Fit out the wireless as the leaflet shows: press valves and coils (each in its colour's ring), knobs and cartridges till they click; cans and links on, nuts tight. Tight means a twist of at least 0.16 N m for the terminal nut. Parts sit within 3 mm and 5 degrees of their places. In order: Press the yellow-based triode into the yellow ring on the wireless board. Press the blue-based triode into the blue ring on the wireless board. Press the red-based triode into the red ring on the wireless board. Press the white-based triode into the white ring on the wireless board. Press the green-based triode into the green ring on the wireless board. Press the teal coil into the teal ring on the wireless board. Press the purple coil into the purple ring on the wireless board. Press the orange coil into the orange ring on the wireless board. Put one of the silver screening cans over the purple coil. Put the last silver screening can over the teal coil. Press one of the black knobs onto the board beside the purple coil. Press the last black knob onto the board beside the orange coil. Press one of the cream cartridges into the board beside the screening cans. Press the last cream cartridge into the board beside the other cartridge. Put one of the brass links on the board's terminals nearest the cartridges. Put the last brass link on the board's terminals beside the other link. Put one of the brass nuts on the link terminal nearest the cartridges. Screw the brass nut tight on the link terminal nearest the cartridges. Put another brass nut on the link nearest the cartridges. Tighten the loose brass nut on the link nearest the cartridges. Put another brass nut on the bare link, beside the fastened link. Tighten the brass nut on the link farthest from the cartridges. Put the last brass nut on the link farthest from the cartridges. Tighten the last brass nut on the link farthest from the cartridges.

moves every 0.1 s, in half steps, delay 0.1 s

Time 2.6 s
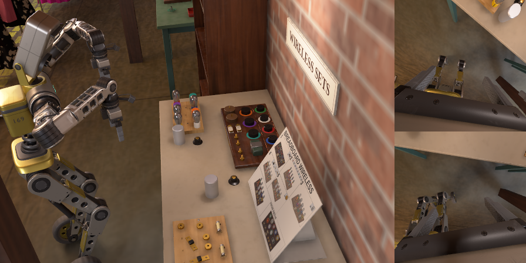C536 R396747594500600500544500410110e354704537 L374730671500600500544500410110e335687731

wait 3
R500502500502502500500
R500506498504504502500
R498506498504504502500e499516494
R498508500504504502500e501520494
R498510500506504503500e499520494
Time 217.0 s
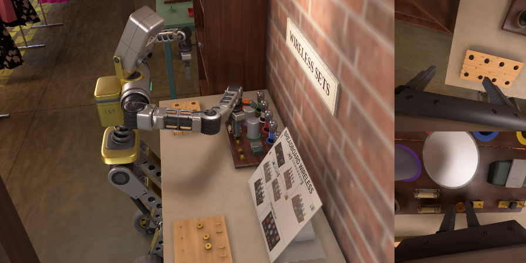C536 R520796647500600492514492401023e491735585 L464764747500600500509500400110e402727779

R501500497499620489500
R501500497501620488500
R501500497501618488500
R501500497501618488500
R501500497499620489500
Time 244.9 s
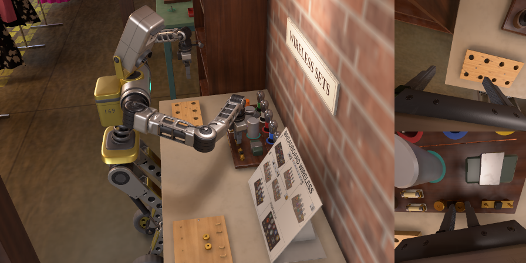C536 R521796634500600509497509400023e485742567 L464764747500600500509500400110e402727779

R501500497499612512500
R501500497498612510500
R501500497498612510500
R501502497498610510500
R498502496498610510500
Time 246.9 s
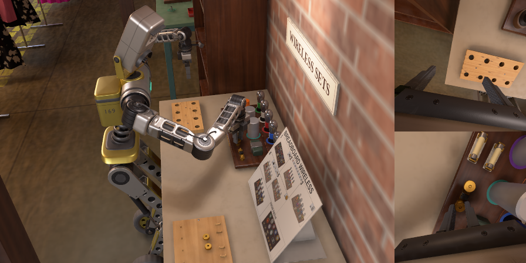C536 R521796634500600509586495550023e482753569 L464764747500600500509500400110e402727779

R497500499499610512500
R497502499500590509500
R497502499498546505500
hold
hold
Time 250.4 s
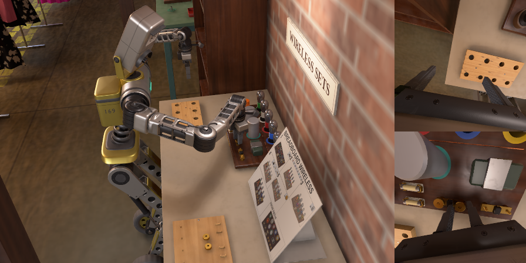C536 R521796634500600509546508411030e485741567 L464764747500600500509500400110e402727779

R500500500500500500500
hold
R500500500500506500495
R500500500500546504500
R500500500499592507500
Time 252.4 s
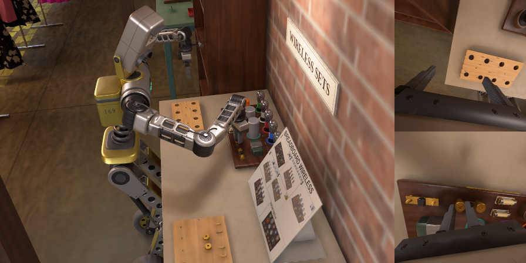C536 R521796634500600509476491597023e484748568 L464764747500600500509500400110e402727779

R496500497499618512500
R496500497499618512500
R497500499499616512500
R497500499498616513500
R497500499498614513500
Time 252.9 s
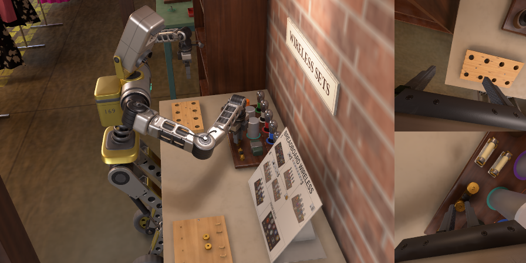C536 R521796634500600509584495554023e483752569 L464764747500600500509500400110e402727779

R497502499498588510500
R497502499498554505500
R497502499499526503500
hold
hold
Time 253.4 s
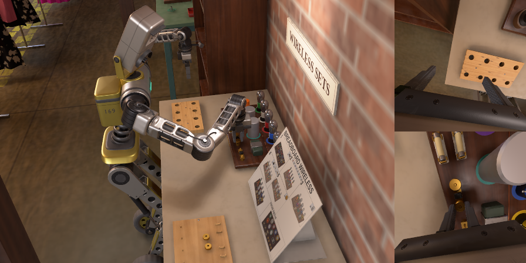C536 R521796634500600509599499510022e482753570 L464764747500600500509500400110e402727779

R497502499501500502510
R497502499501500502508
R500500500500494500500
R501500502498454496500
R498500501499408494500
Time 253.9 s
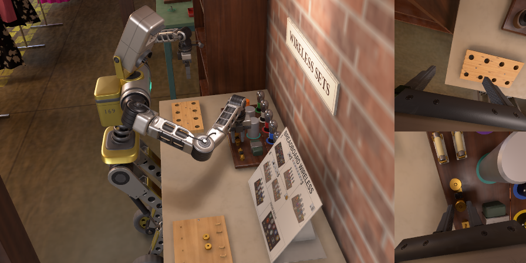C536 R521796634499600509599499516030e483753570 L464764747500600500509500400110e402727779

R498500501500388491500
R500500500502384490500
R501500502503382492500
R500500504502382490500
R499500503502382490500
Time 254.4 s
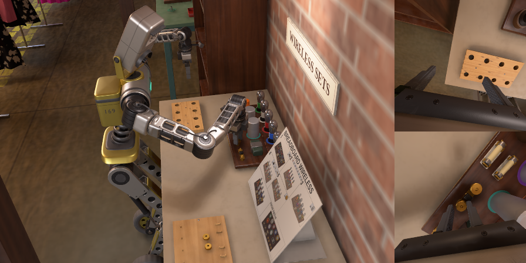C536 R521796634499600508533493594030e484749569 L464764747500600500509500400110e402727779

R497500499502382490500
R500500500502384490500
R500500500502384490500
R500500500502382490500
R500500500502382490500
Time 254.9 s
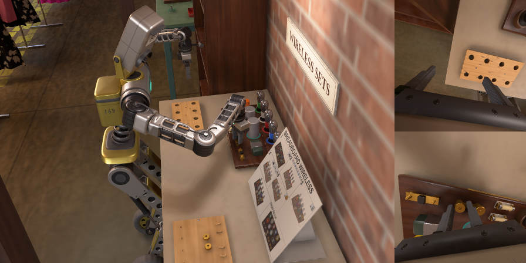C536 R521796634500600508422495562030e484746568 L464764747500600500509500400110e402727779

R500500500502384490500
R502500499502384490500
R502500499502382490500
R500500500502382490500
R500500500502384490500
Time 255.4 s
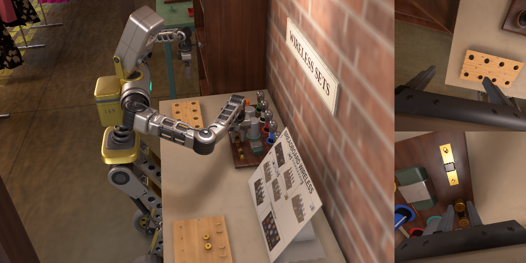C536 R521796634500600509406503467030e485743567 L464764747500600500509500400110e402727779

R500498500502384490500
R499498503502382490500
R498500501501382488500
R500502500502384490500
R500500500502384490500
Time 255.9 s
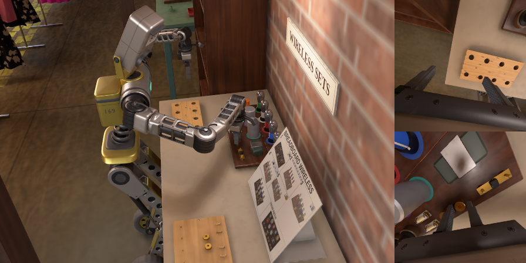C536 R520796634499600509489509401030e485741566 L464764747500600500509500400110e402727779

R500500500502382490500
R500500500500388491500
R500500500499428494500
R500500500501474497489
hold
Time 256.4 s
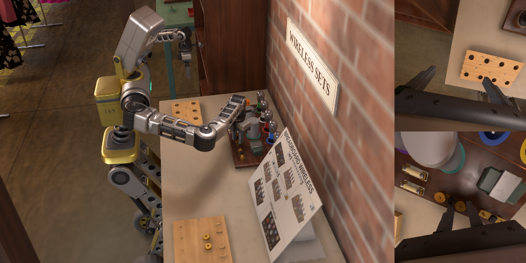C536 R521796634499600509570507429028e485740567 L464764747500600500509500400110e402727779

R499500503500506500500
R499500503499546503500
R499500503499590507495
R499500503501612511500
R500500500501618511500
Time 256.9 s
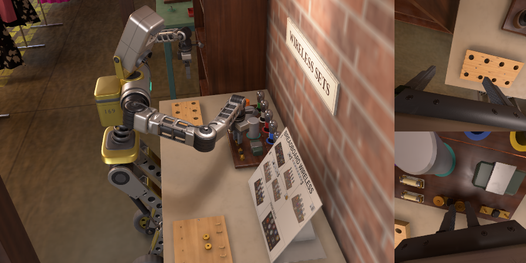C536 R521796634499600509532509405023e485741567 L464764747500600500509500400110e402727779

R500500500499618512500
R500500500499616512500
R500500500498616510500
R499500498498618510500
R499500498498618510500
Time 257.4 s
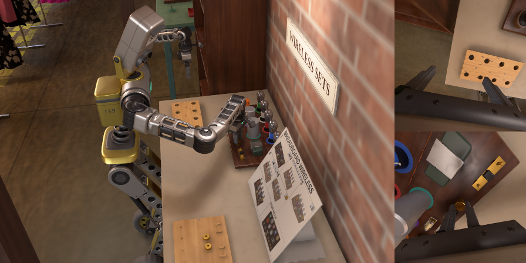C536 R521796635500600509428506431023e485743567 L464764747500600500509500400110e402727779

R498500496498618510500
R498500496499618512500
R498500496498616513500
R498500496498616513500
R495502496498618513500
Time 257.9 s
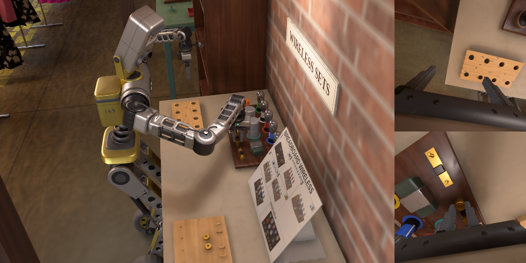C536 R521796635501600509406497534023e484746568 L464764747500600500509500400110e402727779

R495502496498618513500
R495502496498618513500
R495502498499618512500
R495502498499616512500
R495502498499616512500
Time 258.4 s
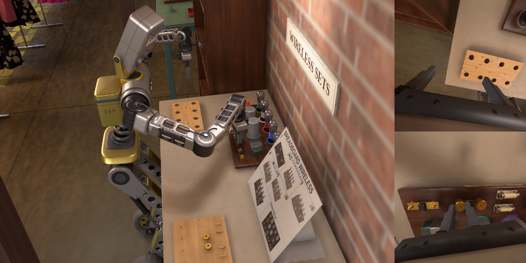C536 R521796634501600508502492600023e484749568 L464764747500600500509500400110e402727779

R495502498499616514500
R495500498499616514500
R494500501499618512500
R496500500499618512500
R496500500499610512500
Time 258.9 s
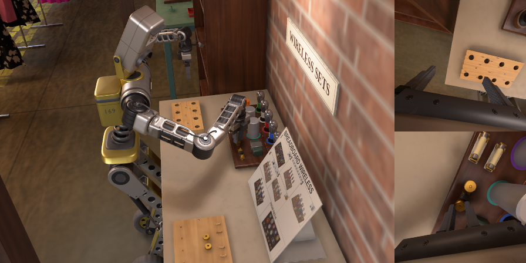C536 R521796634500600509586496551022e483752569 L464764747500600500509500400110e402727779

R496502500498572510500
hold
R496502502499504503500
hold
hold
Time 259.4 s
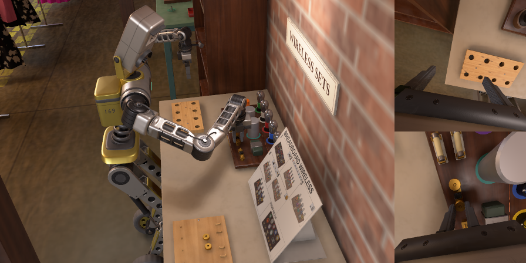C536 R521796634499600508600500509022e483753570 L464764747500600500509500400110e402727779

R496502502501498502510
R496502502501498502508
R498500501500494500500
R500500500500456496500
R500500500501412493500
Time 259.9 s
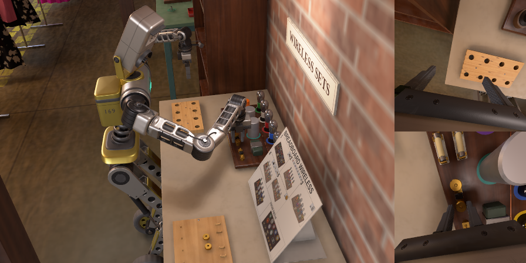C536 R520796634499600508597499524030e483753570 L464764747500600500509500400110e402727779

R501500497502394490500
R502498499502390490500
R498500501500388491500
R497500504502388490500
R500500500502388490500
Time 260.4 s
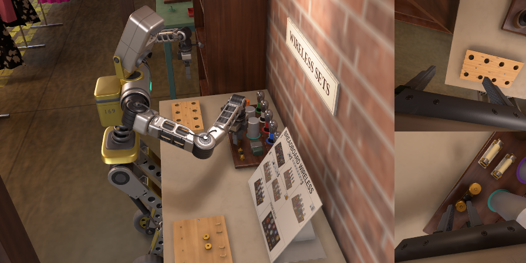C536 R521796634499600508538493592030e484749568 L464764747500600500509500400110e402727779

R502500499502388490500
R500500500500388491500
R500500500500388491500
R500500500502388490500
R500500500502390490500
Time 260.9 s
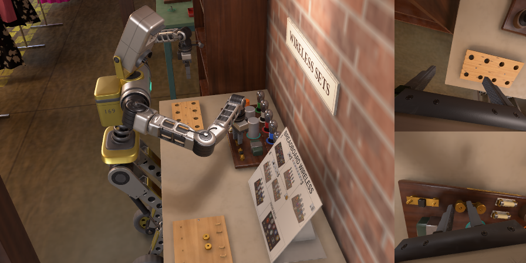C536 R521796634500600508429494570030e484746568 L464764747500600500509500400110e402727779

R500500500502390490500
R500500500500388491500
R500500500500388491500
R501500502502388490500
R500500500502388490500
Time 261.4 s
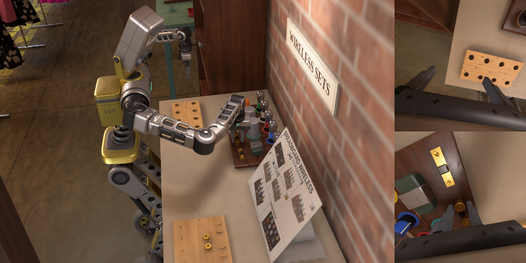C536 R521796634500600509402502482030e485744567 L464764747500600500509500400110e402727779

R500500500500388491500
R500498500500388491500
R499500503503388492500
R498502501503390492500
R500500500502394490500
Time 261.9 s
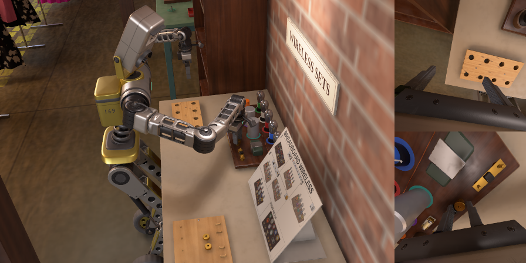C536 R521796634499600510479509403030e485742566 L464764747500600500509500400110e402727779

R500500500499430494500
R500500500499474498489
hold
hold
hold
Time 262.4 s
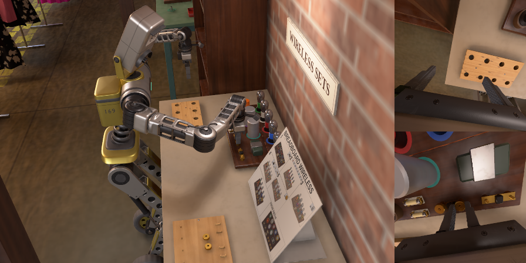C536 R521796634499600509510509401023e485741567 L464764747500600500509500400110e402727779

R500500500500506500496
R500500500500542504500
R500500500499584507500
R500500500500604509500
R502500499498608510500
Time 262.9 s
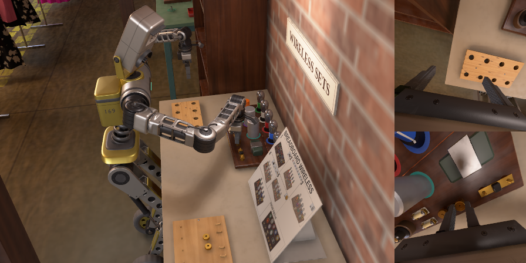C536 R521796635500600510449508414023e485742567 L464764747500600500509500400110e402727779

R501500497498608510500
R501500497498608510500
R501500497498608510500
R498500496498608510500
R498500496498608510500
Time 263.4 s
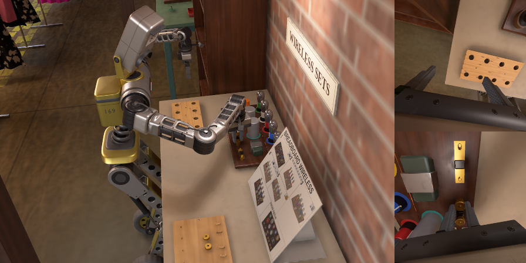C536 R521796635500600510401501489023e484744567 L464764747500600500509500400110e402727779

R498500496497608511500
R497502495497608511500
R495502496498604510500
R495502496499568507500
R496502497498524505510
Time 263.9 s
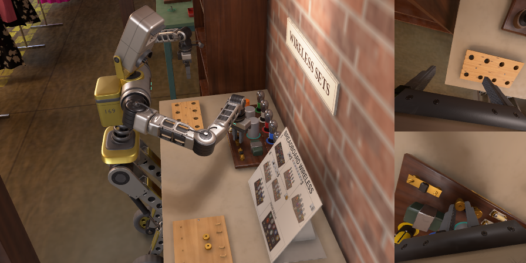C536 R521796635501600509430494571023e484746567 L464764747500600500509500400110e402727779

R496502497499504503507
R497500499
hold
R500500500500494500500
R500500500499460498500
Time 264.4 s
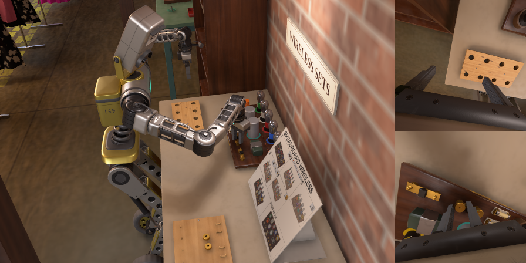C536 R521796634500600508428494569030e484746567 L464764747500600500509500400110e402727779

R500500500499420494500
R500500500501402493500
R500500500503398492500
R500500500502398490500
R500500500500398491500
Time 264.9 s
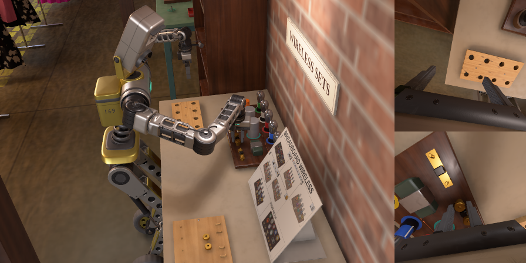C536 R521796634500600509400501492030e484744567 L464764747500600500509500400110e402727779

R503504496493398495500
R506508494484402495500
R504506495486436496500
R502502499
hold
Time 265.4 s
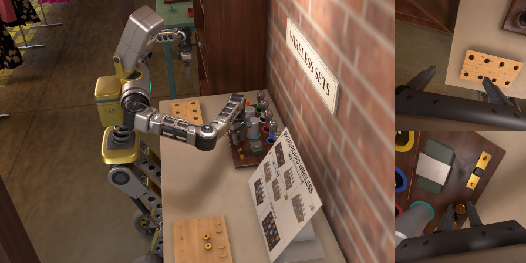C536 R521798633500600500427500431030e486742570 L464764747500600500509500400110e402727779

hold
R500500500500500500484
hold
hold
hold
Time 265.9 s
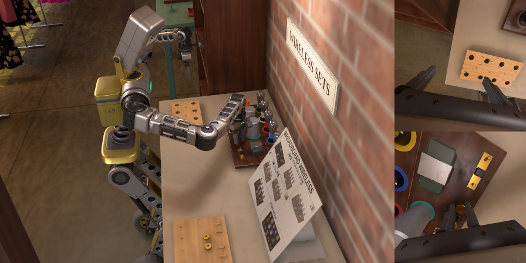C536 R522798634501600500427501431022e486742570 L464764747500600500509500400110e402727779

R499500498500504500500
R497500499500522500500
R496500497500544500500
R496500497500556500500
R496500497500558500500
R496500497500546500500
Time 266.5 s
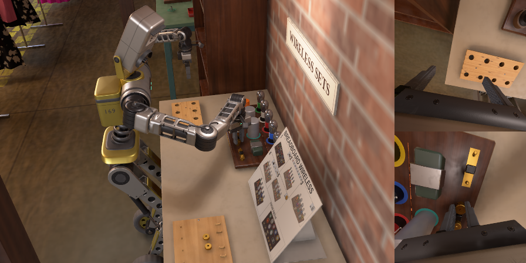C536 R521798633501600500407501463022e486743570 L464764747500600500509500400110e402727779

R496500497500530500500
R500500500500492500500
hold
hold
hold
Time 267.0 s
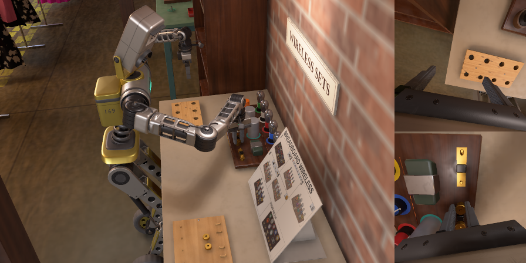C536 R521798633501600500406501467022e486743570 L464764747500600500509500400110e402727779

hold
R498500501500498500512
hold
hold
hold
R502496499
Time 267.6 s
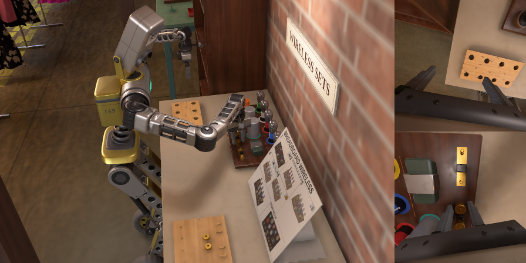C536 R521798633501600500406501466034e486743570 L464764747500600500509500400110e402727779

R502480499
R498466492500500500504
R489456467
R481460438500498500500
R473480415500494500500
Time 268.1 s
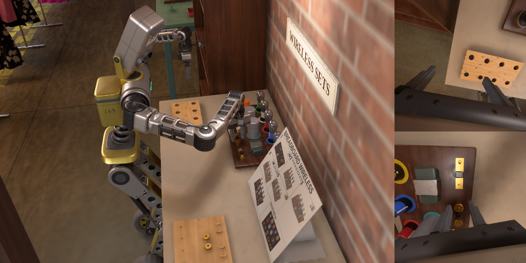C536 R519789626501600500406501465038e484739563 L464764747500600500509500400110e402727779

R472498404500494500500
R470506400501494502500
R467506400499494503500
R467506400498494501500
R470506400500494500500
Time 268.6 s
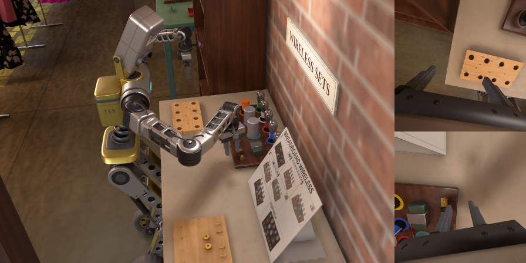C536 R511789599501600500409501460038e468737540 L464764747500600500509500400110e402727779

R470508400501494502500
R469506399499494503500
R467506400498494501500
R467506400498494501500
R470506400500494500500
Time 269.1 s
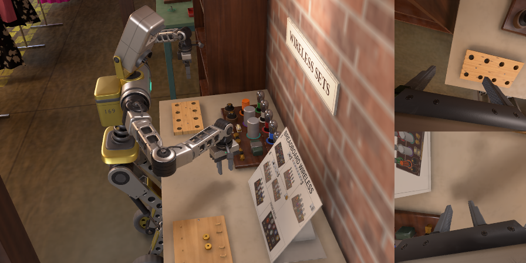C536 R502791571500600500411500454038e445733525 L464764747500600500509500400110e402727779

R470506400500494500500
R469506399500494500500
R469506399498494501500
R469506399498494501500
R468506401500494500500
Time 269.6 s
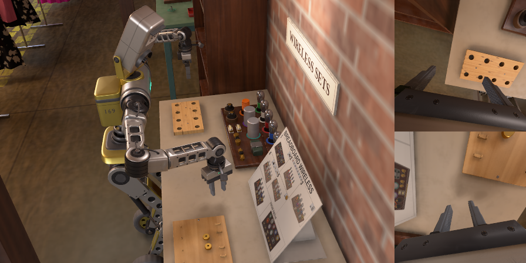C536 R493793543501600500414500449038e426726520 L464764747500600500509500400110e402727779

R467506400500494500500
R469506399500494500500
R470506400498494501500e468494499
R470506405498494501500
R475504414500494500500
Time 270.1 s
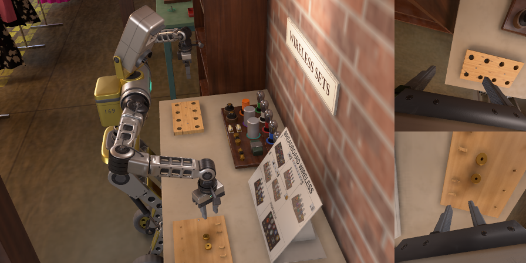C536 R485795515500600500417500444038e415723520 L464764747500600500509500400110e402727779

R478504428
R484504452498496501500
R490502472
R496500488
hold
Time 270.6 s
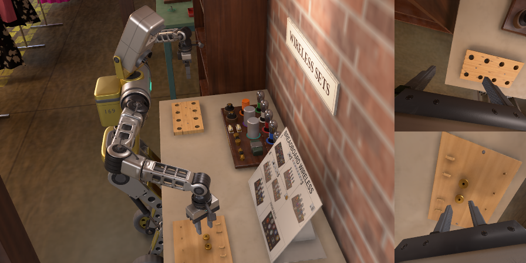C536 R481795503500600500419500442038e413722520 L464764747500600500509500400110e402727779

hold
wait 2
R503510501
R504522500502502499500
R504536500
R504542500
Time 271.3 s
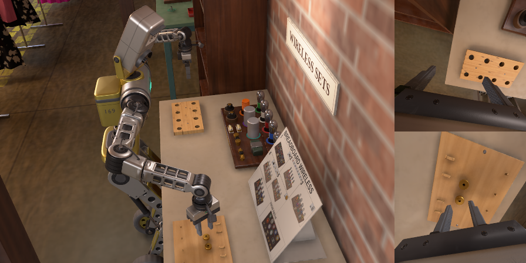C536 R482800503500600500418501442038e415723520 L464764747500600500509500400110e402727779

R502534499
R500522500
R500510500
R500502500
hold
